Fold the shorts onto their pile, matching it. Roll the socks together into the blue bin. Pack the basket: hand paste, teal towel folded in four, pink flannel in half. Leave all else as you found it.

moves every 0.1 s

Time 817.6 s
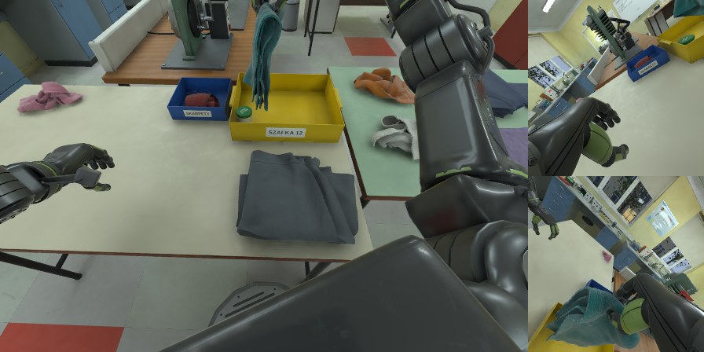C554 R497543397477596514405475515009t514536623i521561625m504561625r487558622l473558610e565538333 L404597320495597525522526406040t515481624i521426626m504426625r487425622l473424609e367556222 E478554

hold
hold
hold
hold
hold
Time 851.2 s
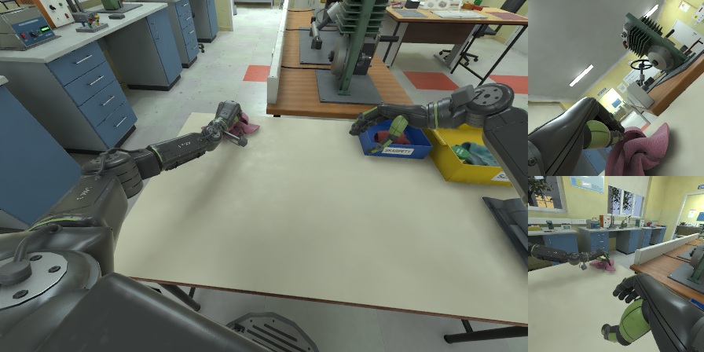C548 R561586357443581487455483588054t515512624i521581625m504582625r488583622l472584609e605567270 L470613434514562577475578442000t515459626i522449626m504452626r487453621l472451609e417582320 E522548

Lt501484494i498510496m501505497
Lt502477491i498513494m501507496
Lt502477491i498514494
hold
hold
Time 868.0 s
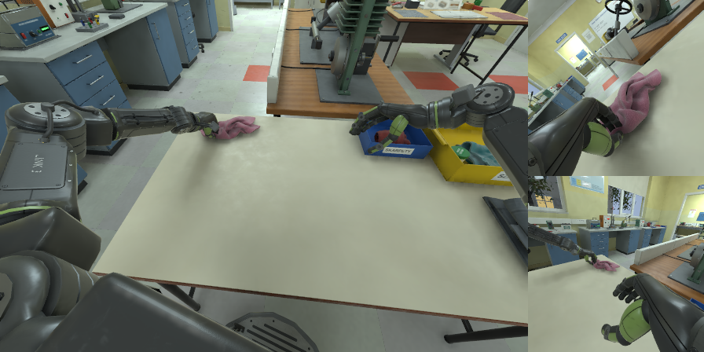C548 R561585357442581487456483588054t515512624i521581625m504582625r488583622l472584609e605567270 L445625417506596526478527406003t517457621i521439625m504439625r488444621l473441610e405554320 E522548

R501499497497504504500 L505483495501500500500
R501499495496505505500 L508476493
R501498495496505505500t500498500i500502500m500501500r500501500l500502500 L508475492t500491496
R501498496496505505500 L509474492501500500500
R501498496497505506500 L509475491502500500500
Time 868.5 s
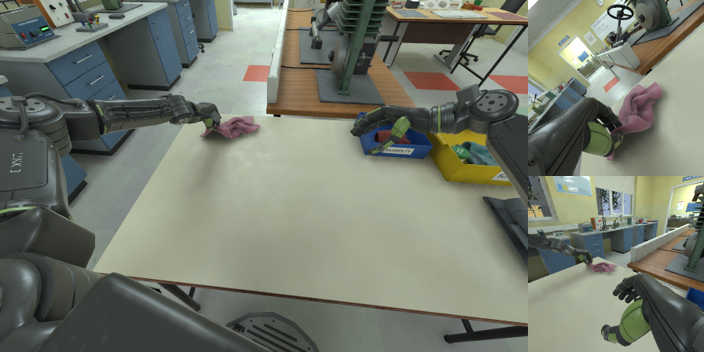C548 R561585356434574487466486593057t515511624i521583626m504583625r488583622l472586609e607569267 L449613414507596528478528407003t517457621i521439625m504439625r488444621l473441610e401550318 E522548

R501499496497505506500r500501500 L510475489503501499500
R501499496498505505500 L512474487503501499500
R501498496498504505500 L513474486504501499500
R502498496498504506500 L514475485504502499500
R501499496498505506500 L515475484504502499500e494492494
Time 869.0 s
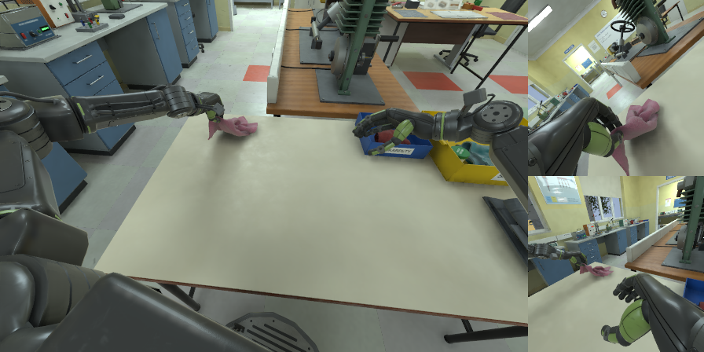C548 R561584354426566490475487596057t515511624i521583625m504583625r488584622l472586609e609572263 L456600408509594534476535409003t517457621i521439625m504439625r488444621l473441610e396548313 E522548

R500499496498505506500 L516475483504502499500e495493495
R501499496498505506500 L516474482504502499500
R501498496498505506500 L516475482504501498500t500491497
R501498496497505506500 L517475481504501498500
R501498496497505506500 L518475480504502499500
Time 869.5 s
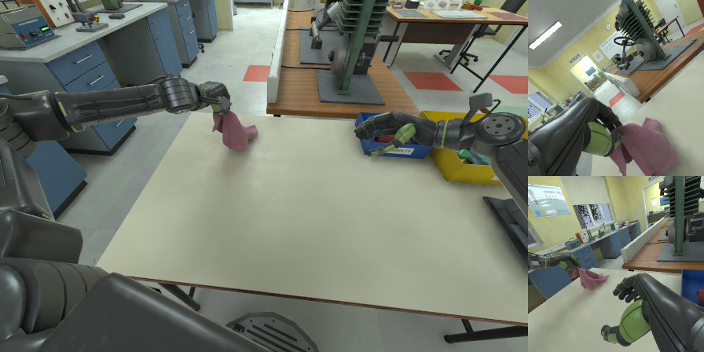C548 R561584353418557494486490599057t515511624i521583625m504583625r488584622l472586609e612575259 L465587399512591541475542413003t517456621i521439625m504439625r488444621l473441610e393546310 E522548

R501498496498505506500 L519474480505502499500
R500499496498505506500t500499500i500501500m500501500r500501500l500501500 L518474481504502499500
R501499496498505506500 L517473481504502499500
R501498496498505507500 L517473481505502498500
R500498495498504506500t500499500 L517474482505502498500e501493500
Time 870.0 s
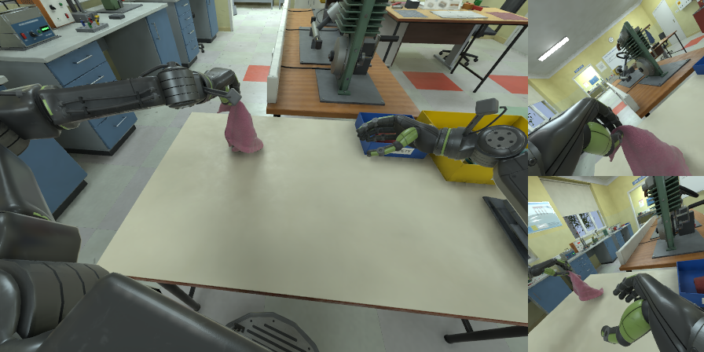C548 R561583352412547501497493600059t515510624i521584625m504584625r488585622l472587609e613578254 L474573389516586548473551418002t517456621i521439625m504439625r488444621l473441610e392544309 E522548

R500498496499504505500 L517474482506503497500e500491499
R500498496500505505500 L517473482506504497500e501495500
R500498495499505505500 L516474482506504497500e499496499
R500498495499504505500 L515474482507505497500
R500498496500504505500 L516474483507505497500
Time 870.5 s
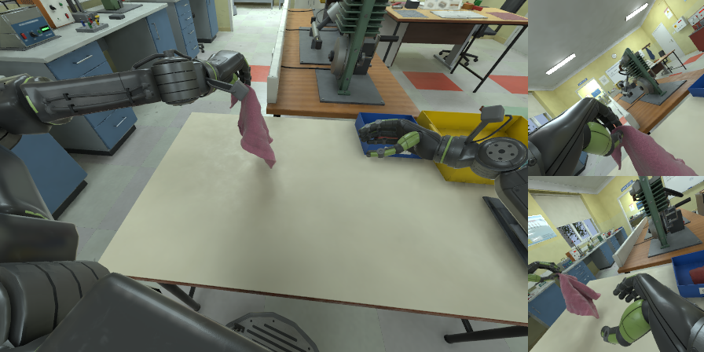C548 R560582350408539507506495600059t515509624i521584625m504584625r488585622l472587609e615581250 L483559380524579557470561427002t517456621i521439625m504439625r488444621l473441610e392541309 E522548

R500498496500504505500 L516474484506504497500
R500498495499504504500 L516474484506504497500
R500498495499504504500 L515475483506504497500
R500497496500504504500 L515476483506504496500
R500497496500504505500 L514477484506503497500
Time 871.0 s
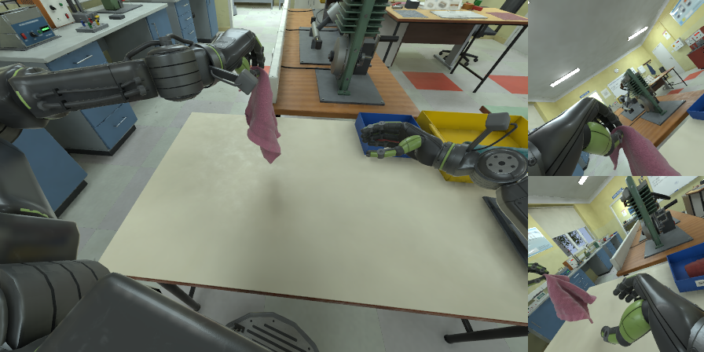C548 R560581349406531514514496599059t515509624i521584625m504584625r488585622l472587609e617582245 L492546372533571563469571437002t517456621i521439625m504439625r488444621l473441610e393539310 E522548

R500498496499504505500 L513477485506503497500
R499498496499504504500 L514477486506504497500l500501500
R499497496500503503500 L514478486506504497500
R500497496500503504500e503498494 L513479486505503497500e506491503
R500498496500503504500 L512480487505503498500e506489502
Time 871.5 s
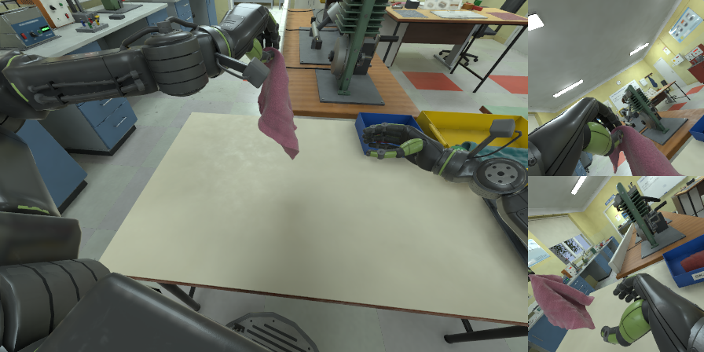C548 R560580348405524520521498598059t515509624i521584625m504584625r488585622l472587609e618583242 L499534366540562568469578446002t517456621i521439625m504439625r488444621l473442609e396536312 E522548

R500498496500503503500 L511480487505503498500
R499498496499503503500 L511482488505503498500
L507487492503502498500
R499498498500501501500 L503494496501501499500
R500499499
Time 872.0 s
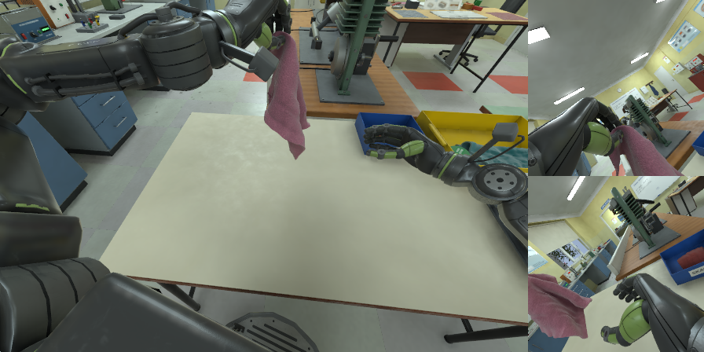C548 R560579347405521524524500597059t515509624i521584625m504584625r488585622l472587609e619582239 L503528362544557569469582452002t517456621i521439625m504439625r488444621l473442609e398532313 E522548

hold
hold
hold
R499499499 L499500499
L498500499
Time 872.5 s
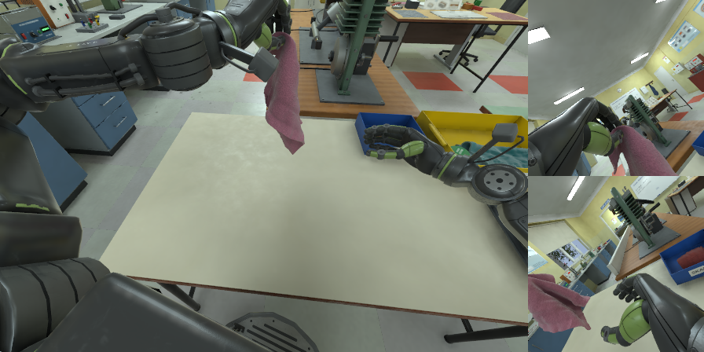C548 R560580347405521524524500597059t515509624i521584625m504584625r488585622l472587609e619582239 L503528362544557569469582452002t517456621i521439625m504439625r488444621l473442609e398533313 E522548

hold
R499498499
L500499499
hold
hold
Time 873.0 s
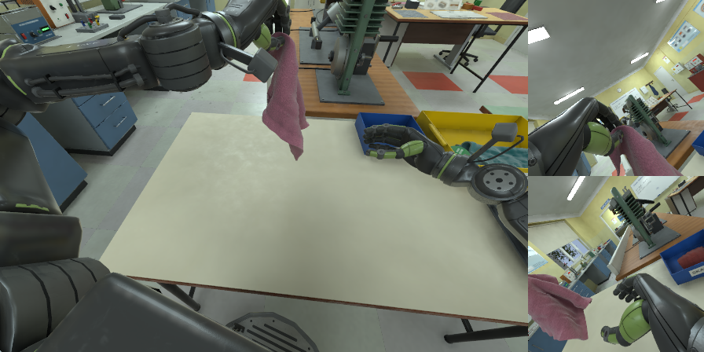C548 R560579347405521524524500597059t515509624i521584625m504584625r488585622l472587609e619582239 L503528362544557569469582452002t517456621i521439625m504439625r488444621l473442609e398533313 E522548

hold
E493497
E475491
E456485
E451483
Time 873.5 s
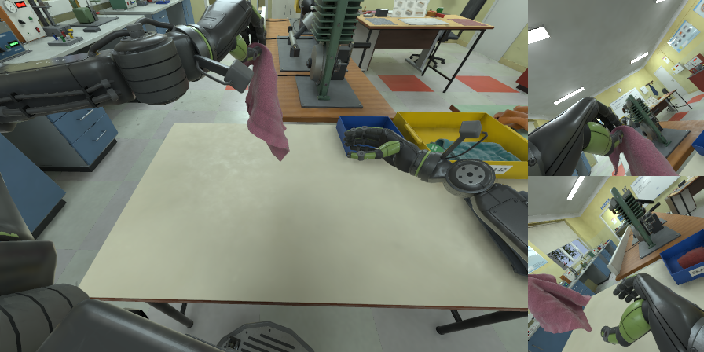C546 R546580353403521513513500599059t515509624i521584625m504584625r488585622l472587609e618583253 L488529361536557574475582448002t517456621i521439625m504439625r488444621l473442609e389534301 E515546

E464488
hold
hold
hold
hold
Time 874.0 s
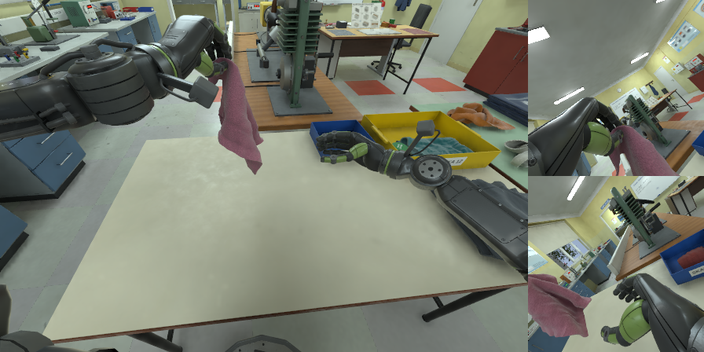C544 R534581357402521504504500600059t515509624i521584625m504584625r488585622l472587609e615583264 L476530360528557577480582446002t517456621i521439625m504439625r488444621l473442609e383534290 E510544

hold
hold
hold
hold
hold
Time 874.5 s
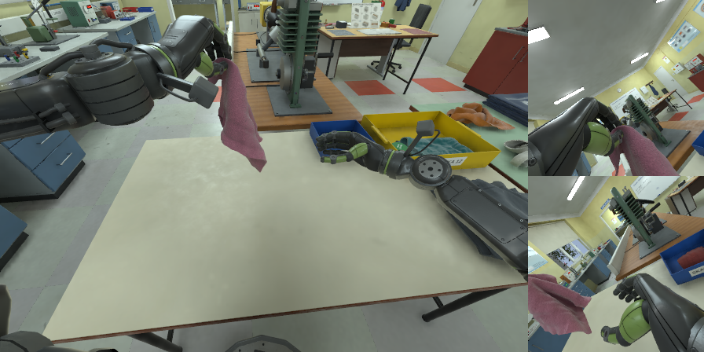C544 R534581357402521504504500600059t515509624i521584625m504584625r488585622l472587609e615583264 L476530360528557577480582446002t517456621i521439625m504439625r488444621l473442609e383534290 E510544

hold
hold
hold
hold
hold
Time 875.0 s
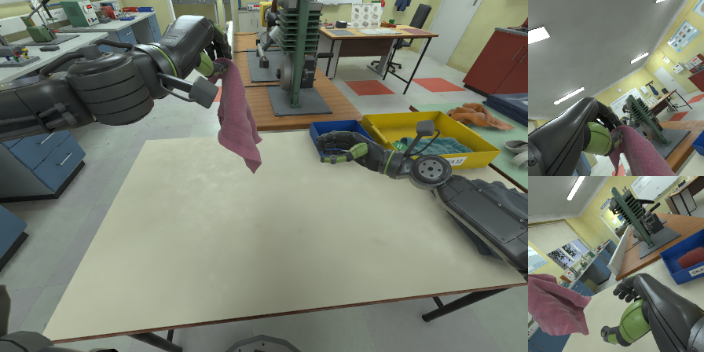C544 R534581357402521504504500600059t515509624i521584625m504584625r488585622l472587609e615583264 L476530360528557577480582446002t517456621i521439625m504439625r488444621l473442609e383534290 E510544

hold
hold
hold
hold
hold
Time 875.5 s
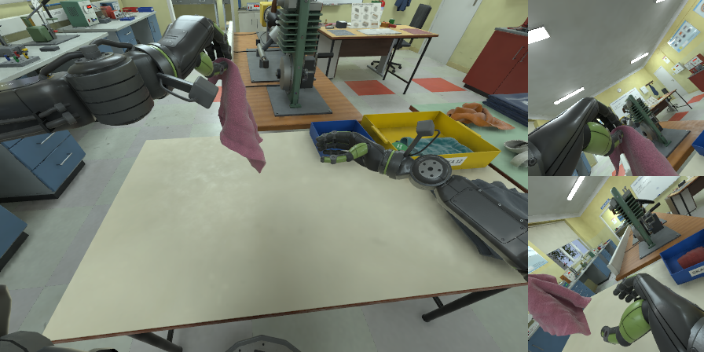C544 R534581357402521504504500600059t515509624i521584625m504584625r488585622l472587609e615583264 L476530360528557577480582446002t517456621i521439625m504439625r488444621l473442609e383534290 E510544

hold
hold
hold
hold
hold
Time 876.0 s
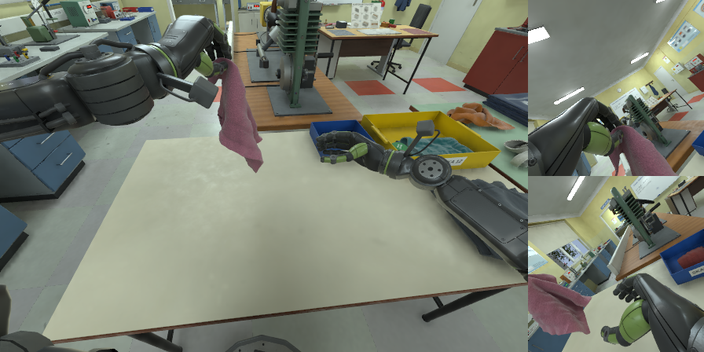C544 R534581357402521504504500600059t515509624i521584625m504584625r488585622l472587609e615583264 L476530360528557577480582446002t517456621i521439625m504439625r488444621l473442609e383534290 E510544

hold
hold
hold
hold
hold
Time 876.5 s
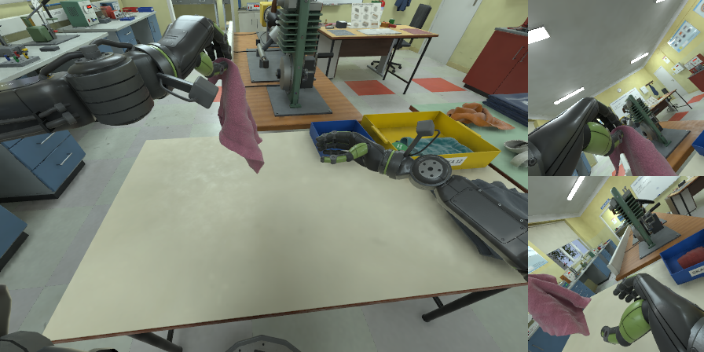C544 R534581357402521504504500600059t515509624i521584625m504584625r488585622l472587609e615583264 L476530360528557577480582446002t517456621i521439625m504439625r488444621l473442609e383534290 E510544

hold
hold
hold
hold
hold
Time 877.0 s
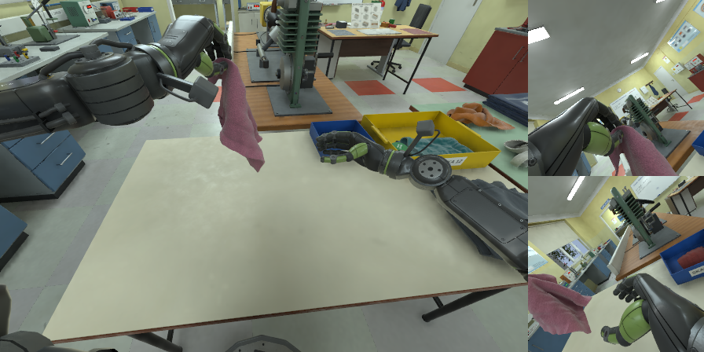C544 R534581357402521504504500600059t515509624i521584625m504584625r488585622l472587609e615583264 L476530360528557577480582446002t517456621i521439625m504439625r488444621l473442609e383534290 E510544

hold
hold
hold
hold
hold
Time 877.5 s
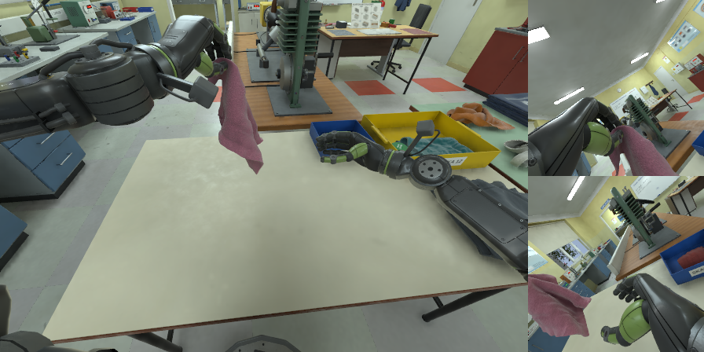C544 R534581357402521504504500600059t515509624i521584625m504584625r488585622l472587609e615583264 L476530360528557577480582446002t517456621i521439625m504439625r488444621l473442609e383534290 E510544

hold
hold
hold
hold
hold
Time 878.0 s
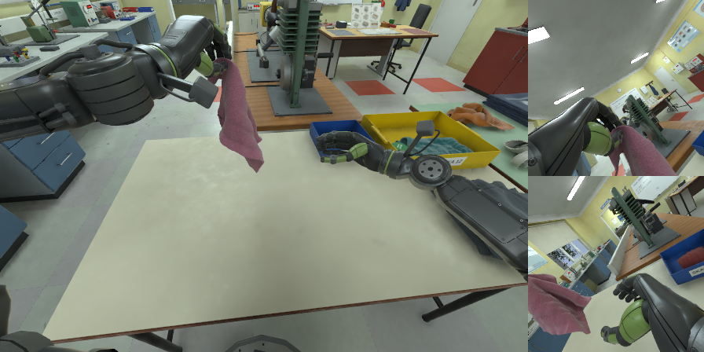C544 R534581357402521504504500600059t515509624i521584625m504584625r488585622l472587609e615583264 L476530360528557577480582446002t517456621i521439625m504439625r488444621l473442609e383534290 E510544

hold
hold
hold
hold
hold
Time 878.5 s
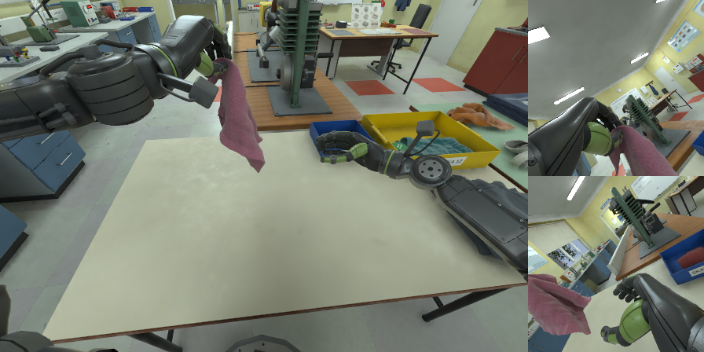C544 R534581357402521504504500600059t515509624i521584625m504584625r488585622l472587609e615583264 L476530360528557577480582446002t517456621i521439625m504439625r488444621l473442609e383534290 E510544

hold
hold
hold
hold
hold
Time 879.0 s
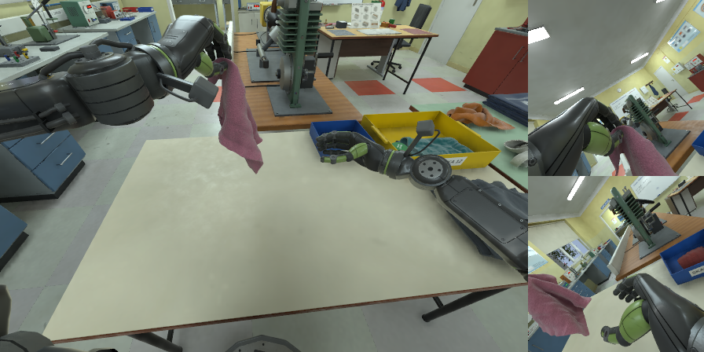C544 R534581357402521504504500600059t515509624i521584625m504584625r488585622l472587609e615583264 L476530360528557577480582446002t517456621i521439625m504439625r488444621l473442609e383534290 E510544

hold
hold
hold
hold
hold
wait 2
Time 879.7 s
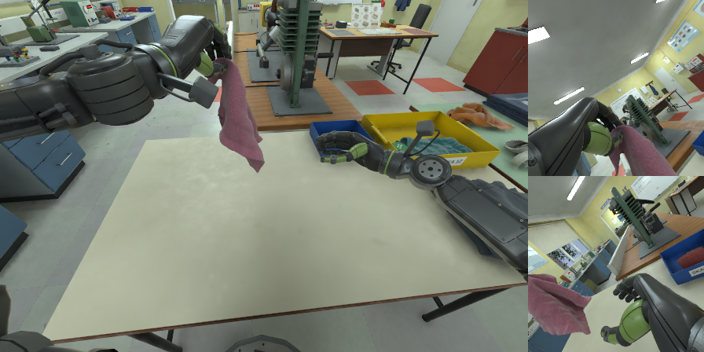C544 R534581357402521504504500600059t515509624i521584625m504584625r488585622l472587609e615583264 L476530360528557577480582446002t517456621i521439625m504439625r488444621l473442609e383534290 E510544

hold
hold
hold
R499500498500501500500t500502500i500499500m500499500r500499500l500498500
R494505491501504502500t500503500r500495500l500495500
R489510483502507504500t500509500i500496500m500498500
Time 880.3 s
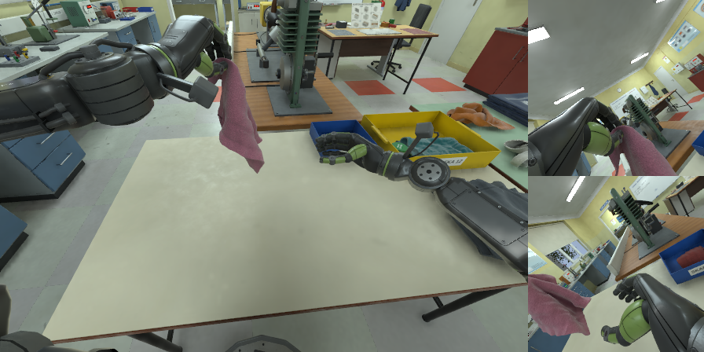C544 R533582355402520506506500600058t515511624i521584625m504583625r488583622l472585609e616583262 L476530360528557577480582446002t517456621i521439625m504439625r488444621l473442609e383534290 E510544

R488511482501507505500t500503500i500499500m500499500
R485505483502504506500t500510499i500494499m500496499e509481497
R485505485502505505500t500502500i500498500m500499500e509470504
R487511487502509505500t500498500m500498500e505472508
R486516486501512506500
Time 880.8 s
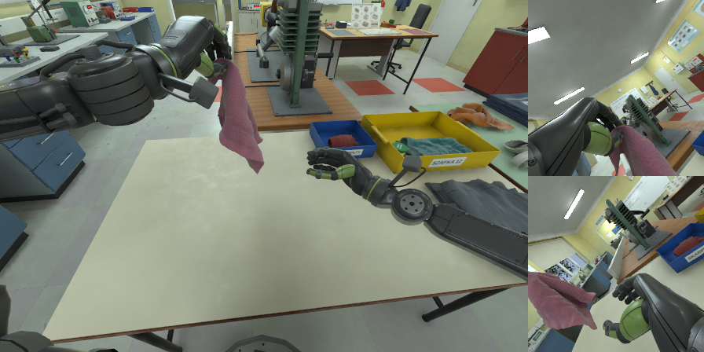C544 R526587348402510520519497598047t515518624i521579625m504581625r488580622l472582609e620573261 L476530360528557577480582446002t517456621i521439625m504439625r488444621l473442609e383534290 E510544

R482513485502511507500
R480513487502511507500m500499500
R479512490502511508500
R479511492502512508500
R479509493503512508500
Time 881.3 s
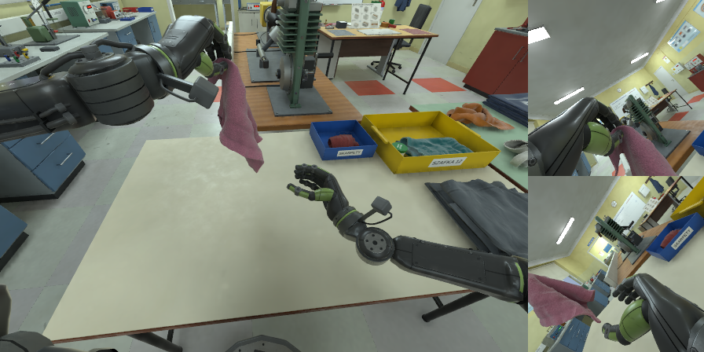C544 R516593342408495540540498592050t515514624i521580625m504579625r488580622l472582609e613580268 L476530360528557577480582446002t517456621i521439625m504439625r488444621l473442609e383534290 E510544

R480507495503511508500t500503500i500497500m500497500r500497500l500497500
R480505496503511508500t500505500m500499500
R480504497502511507500t500503500m500497500e471525514
R481503501502510506500t500506500i500497500e470521514
R482502507503508505500t500499500i500499500m500499500
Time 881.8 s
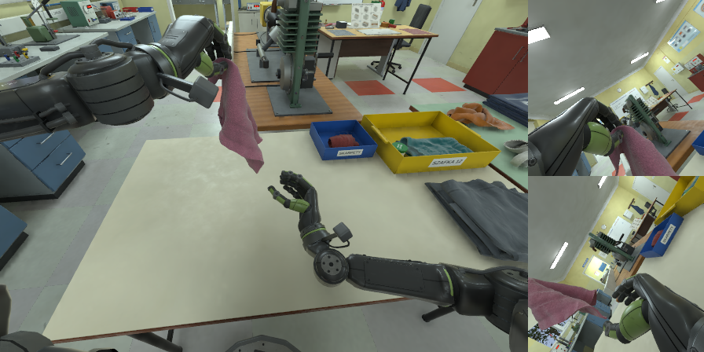C544 R505596341420482557558500582043t515518624i521576626m504577625r488577622l472579609e599595275 L476530360528557577480582446002t517456621i521439625m504439625r488444621l473442609e383534290 E510544

R483501512503507504500t500499500
R485500514502506503500
R491499509502504502500
hold
hold
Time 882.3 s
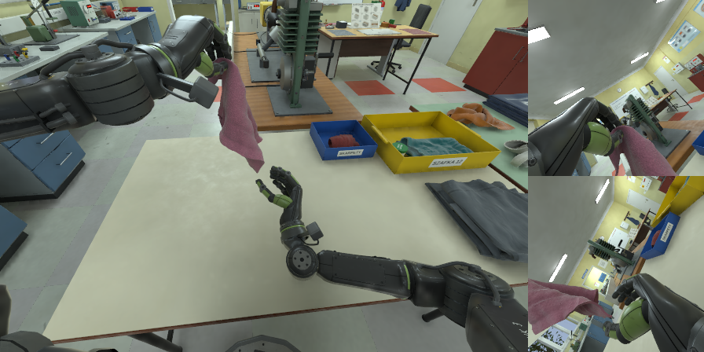C544 R499596347426475563565500576044t515517624i521576626m504576625r488577622l472579609e588601278 L476530360528557577480582446002t517456621i521439625m504439625r488444621l473442609e384534290 E510544

hold
hold
hold
hold
hold
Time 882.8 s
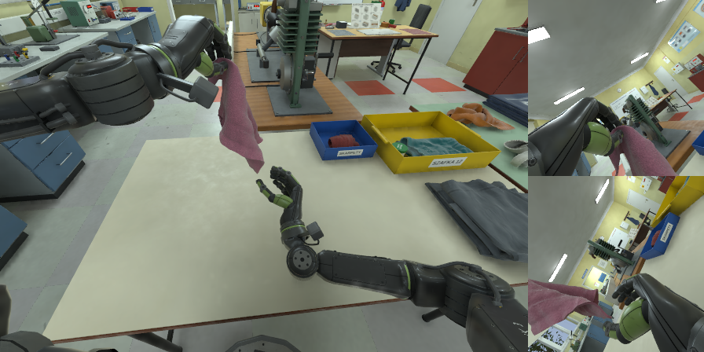C544 R499596347426476563565500576044t515517624i521576626m504576625r488577622l472579609e588600279 L476530360529557577480582446002t517456621i521439625m504439625r488444621l473442609e384534290 E510544

hold
hold
hold
hold
hold
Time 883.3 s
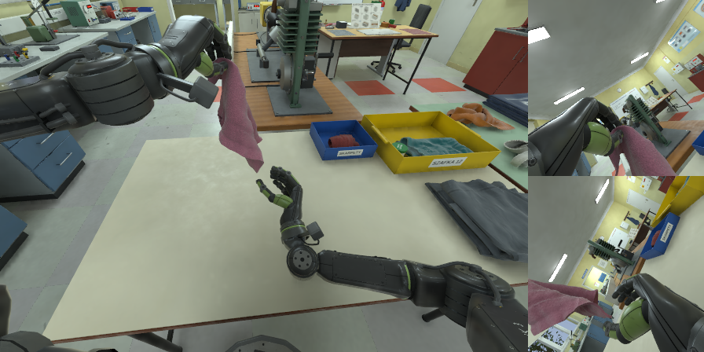C544 R499596347426476563565500576044t515517624i521576626m504576625r488577622l472579609e588600279 L476530360529557577480582446002t517456621i521439625m504439625r488444621l473442609e383534290 E510544

hold
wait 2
R497498503t500505500i500495500m500495500r500495500l500494500
R493496506
R491495508i500495500m500495500r500495500l500494500
R490495508t500504500i500497500m500496500r500496500
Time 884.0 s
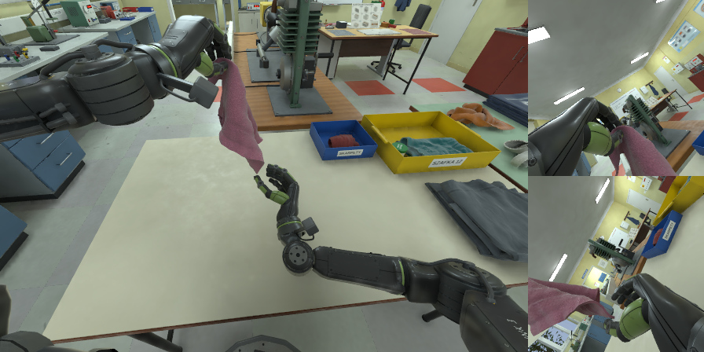C544 R496595349426475563565500576035t515522624i521571626m504572625r488572622l472573609e585600280 L476530360528557577480582446002t517456621i521439625m504439625r488444621l473442609e383534290 E510544

R490495508t500504500i500497500m500499500
R490495508t500502500i500499500m500498500e490495509
R491496508t500506499i500495499m500498500r500494500l500494500
R492496507t499500500i500501500m500499500r500501500l501500500
R496497503t500499500i500501500r500501500
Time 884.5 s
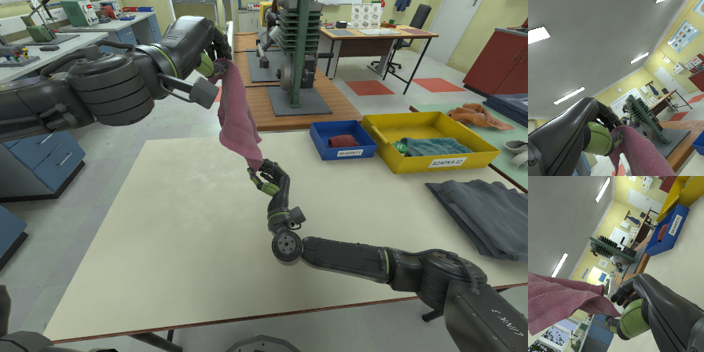C544 R491594354426475563565500576026t515527624i521567625m504569625r488567622l472569609e579599284 L476530360528557577480582446002t517456621i521439625m504439625r488444621l473442609e384534290 E510544

hold
Rl500501500
hold
hold
hold
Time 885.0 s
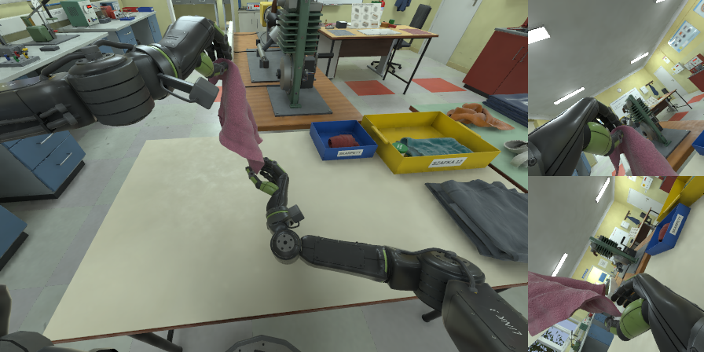C544 R491593354426475563565500576030t515524624i521569625m504569625r488570622l473572609e579599284 L476530360529557577480582446002t517456621i521439625m504439625r488444621l473442609e384534290 E510544

hold
R501500499
hold
R501499499
hold
hold
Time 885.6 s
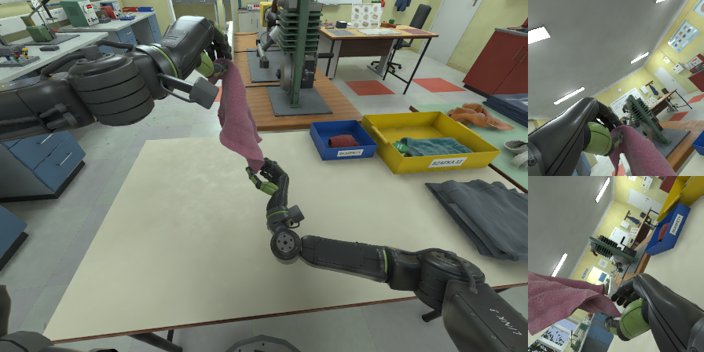C544 R491594355426476563565500576030t515524624i521569625m504569625r488570622l473572609e579599284 L476530360529557577480582446002t517456621i521439625m504439625r488444621l473442609e384534290 E510544

hold
Rt500503500i500498500m500498500r500498500l500498500
R501499499t500504500m500499500
Rt500502500i500498500m500498500l500498500
Rt500504499i500497499r500494500l500494500
Rt500501500i500498500m500498500r500497500l500498500
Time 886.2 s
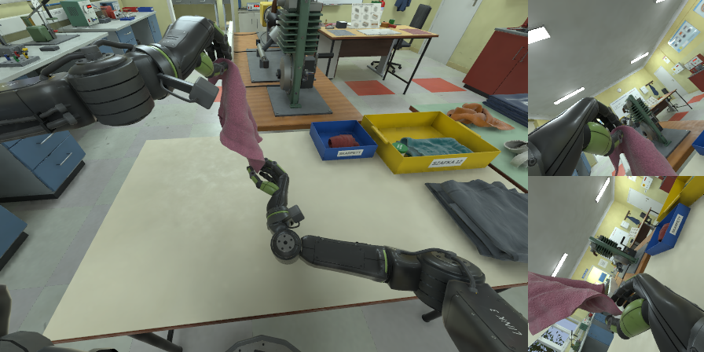C544 R491594355426475563565500576023t515528624i521566625m504567625r488565622l473567609e579599284 L476530360529557577480582446002t517456621i521439625m504439625r488444621l473442609e384534290 E510544

Rt500503500i500498500m500499500r500495500l500495500
Rt501509498i500496499m500498499
Rt499500500i500499500m500499500r500497500l500497500
Rt500505499i500497500m500497500r500498500l500497500
Rt499496502i500502501m500501501l500499500
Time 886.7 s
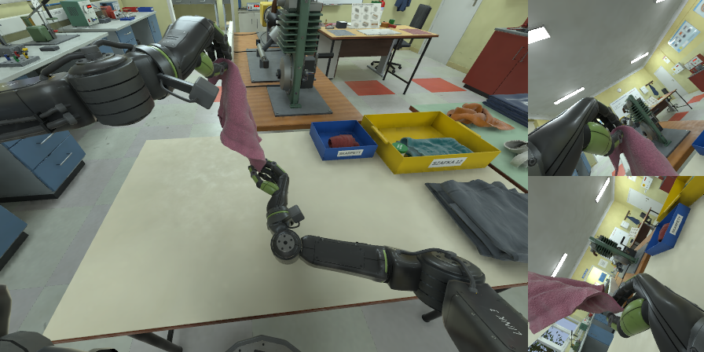C544 R491594355426476563565500576016t515533623i521563625m504564625r488561622l472563609e579599284 L476530360529557577480582446002t517456621i521439625m504439625r488444621l473442609e384534290 E510544

Rt500505499i500498499m500499499l500499500
Rt500498501i500499500m499500500r500498500l500498500
Rt501507498i500495499m500497499r500497500
Rt500498501i500502501m500501501r500499500l500499500
Rt500506499i500499500m500499500
Rt499499501i500499501m500496501l500501500
Rt500502500i500498500m500499500r500499500l500499500
Rt501508498i500494499m500497499r500498500l500498500
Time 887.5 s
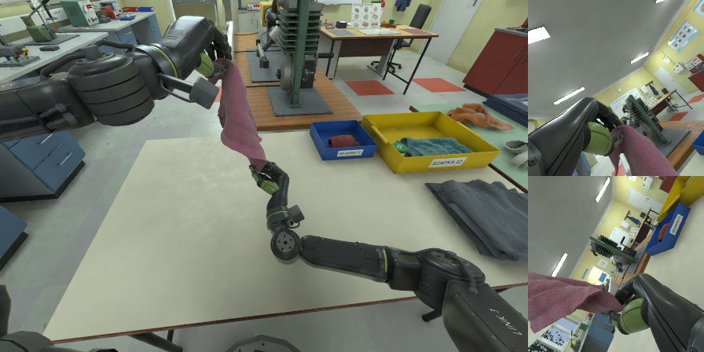C544 R491594355426476563565500576010t515536624i521560625m504561625r488559622l472561609e579599284 L476530360529557577480582446002t517456621i521439625m504439625r488444621l473442609e384534290 E510544

Rt502517494i500491497m500496498r500496500l500496500
Ri500491497m500495498
hold
Rl500499500
Rt501511496m500498500
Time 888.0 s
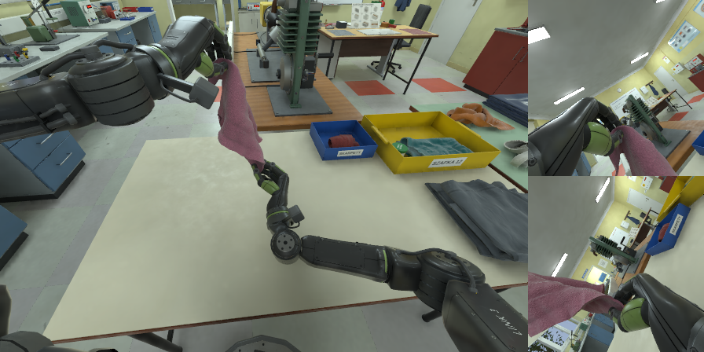C544 R491594355426476563565500576000t516543622i521557625m504558623r488555622l472558609e579599284 L476530360529557577480582446002t517456621i521439625m504439625r488444621l473442609e384534290 E510544

hold
Ri499492498r500499500l500499500
Rt501511495i499491497
Rm500498499r500498500l500499500
Rt501512495l500499500
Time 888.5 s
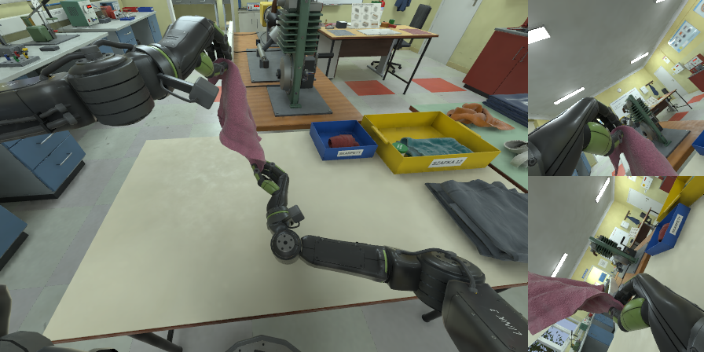C544 R491594355426476563565500576000t516543622i521557625m504557624r488554622l472556609e579599284 L476530360529557577480582446002t517456621i521439625m504439625r488444621l473442609e384534290 E510544

hold
hold
hold
hold
hold
hold
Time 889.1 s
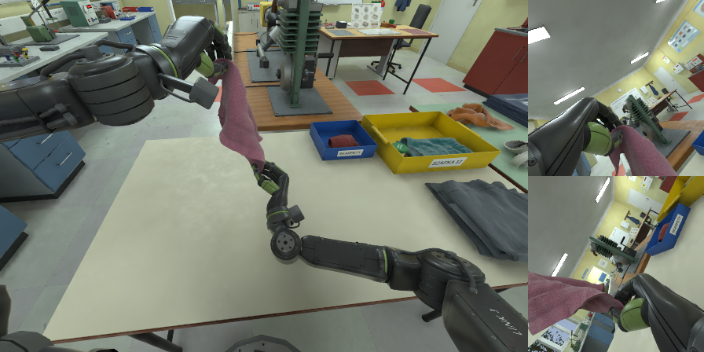C544 R491594355426476563565500576000t516543622i521557625m504557624r488553622l472556609e579599284 L476530360529557577480582446002t517456621i521439625m504439625r488444621l473442609e384534290 E510544

hold
hold
hold
hold
hold
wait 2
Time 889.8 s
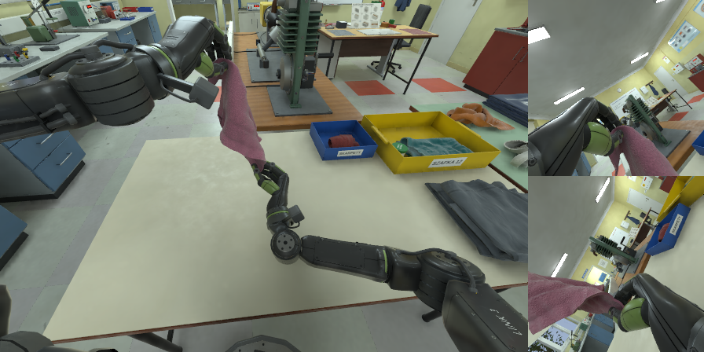C544 R491594355426476563565500576000t516543622i521557625m504557624r488553622l472556609e579599284 L476530360529557577480582446002t517456621i521439625m504439625r488444621l473442609e384534290 E510544

R508498498499496497500 L502499499
R515497498497492495500 L503500499499500501500
R519495499497490494500 L505500499
R519495499498490493500 L505501499499501501500
R519494500498490493500 L503502499499501500500
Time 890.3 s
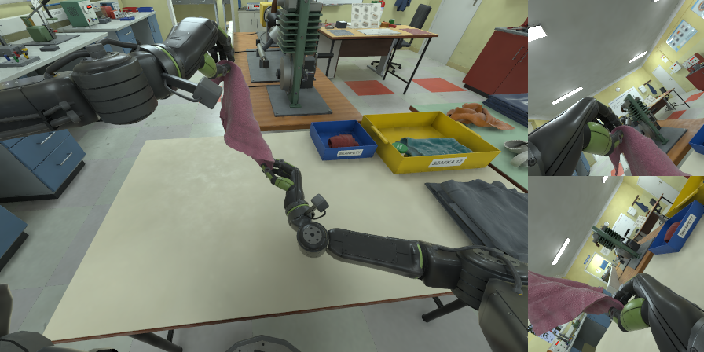C544 R498593354416486552553498585000t516543622i521557625m504557624r488553622l472556609e591592282 L477531360528559576479581445002t517456621i521439625m504439625r488444621l473442609e384534291 E510544

R519493500497489493500 L502503499498501500500
R518491500497488492500 L502503499
R519490500497488492500 L503504499499500501500
R518489500496488492500 L503505498498500501500
R517488501496488492500 L502506498498501501500
